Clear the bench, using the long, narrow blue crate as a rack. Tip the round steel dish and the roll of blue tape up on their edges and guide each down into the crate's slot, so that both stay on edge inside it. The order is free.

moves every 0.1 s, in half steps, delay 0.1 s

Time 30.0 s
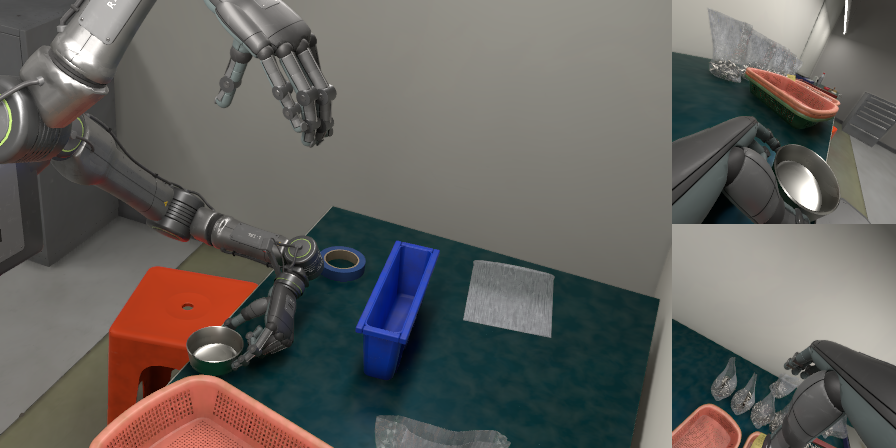C531 R486610493500600500587500450114t518487647i525624648m505625649r485625645l467623622e408620496 L469786599423556469463500593062t518501648i518396649m508447577r488451569l474452562e430760682

L507498499
L521498497
L538498496t501494501r499500500
L547496494t501494500i500505500m500500501r499500501l501500501
L545492495t500495500i500505500
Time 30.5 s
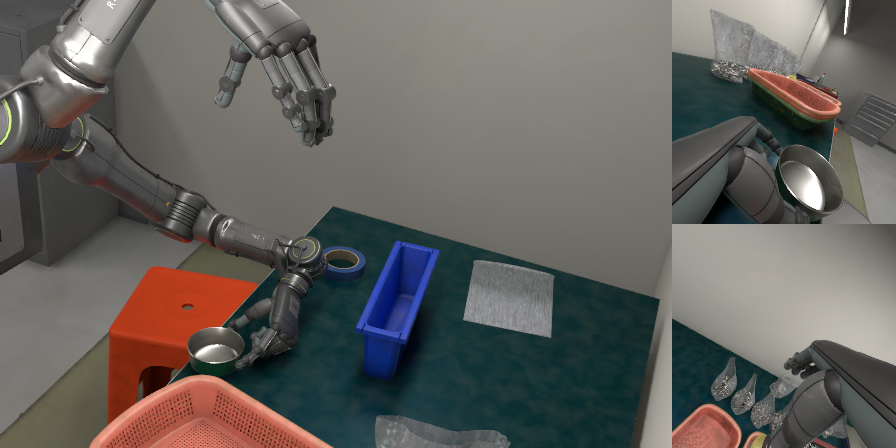C531 R486610493500600500587500450114t518487647i525624648m505625649r485625645l467623622e408620496 L473786599423556469463500593057t518498649i518400649m508447577r488450568l474451562e432759680

L529486494t500496500i500504500r500500501
L512478495t500496500
L500480496t500502499i500495500m500501511r500502509l500502508
Lt499499499
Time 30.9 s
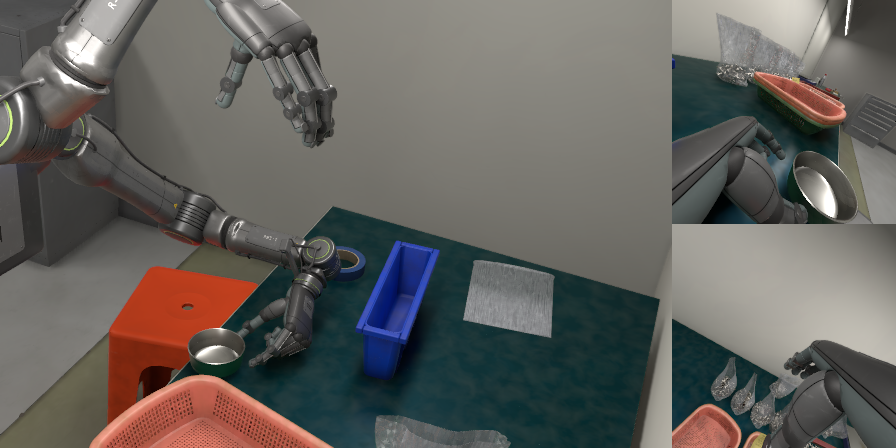C531 R486610493500600500587500450114t518487647i525624648m505625649r485625645l467623622e408620496 L479784598423556469463500593048t518492649i518405649m508447578r488450569l474451563e437758677

Lt499498499m500500507r500501503l500501503
Lt500496500m500500502r500500502l501500502
L497494501501500498500t500501500i499497500
L498480504504502491500t500506500i499493500
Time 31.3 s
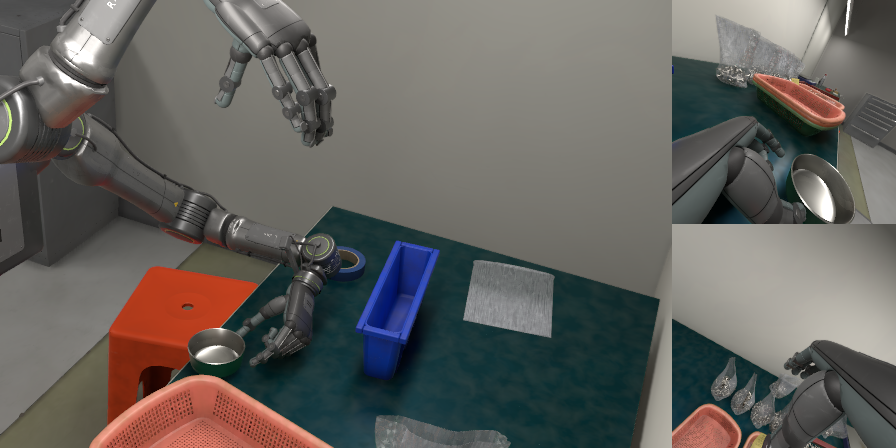C531 R486610493500600500587500450114t518487647i525624648m505625649r485625645l467623622e408620496 L479783598423556469463500593049t518490648i518400649m508448588r488452576l474453569e437758678

L497464507507502481500t500509500i500491500
L497446512510504469500t500511500i500490500
L487438518514506462500t500511500i500490500
L466446528517506457500t500511500i500490500
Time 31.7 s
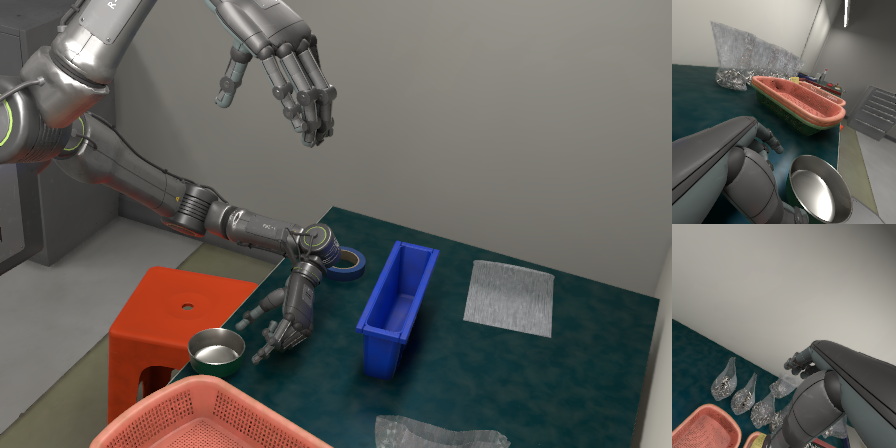C531 R486610493500600500587500450114t518487647i525624648m505625649r485625645l467623622e408620496 L479778600430566473464500593065t518501648i518388649m508448588r488452578l475453571e438752684

L442464541515508456500t500510499i500490499
L419482552515508456500
L411496555514508458500
L424514547511506463500
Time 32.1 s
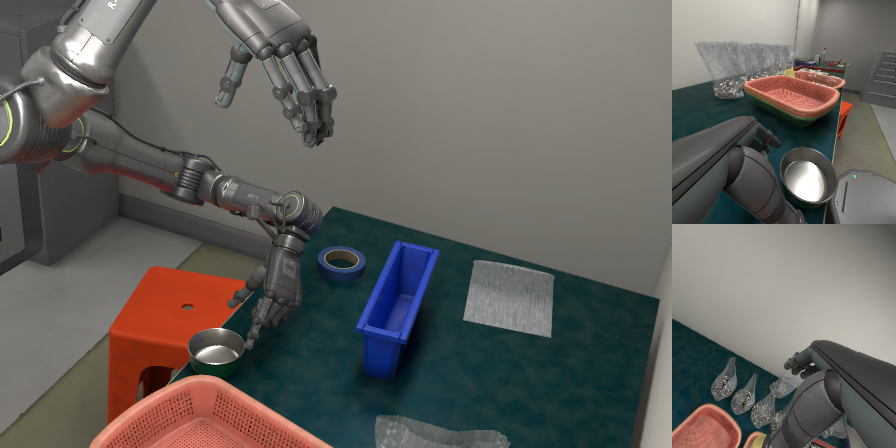C531 R486610493500600500587500450114t518487647i525624648m505625649r485625645l467623622e408620496 L471773607449584483468500595082t518512647i518377648m508448588r488452578l475453571e431738702

L446532534509504473500
L477552520506500483500
L502560510503498490500
L523548507501496494500
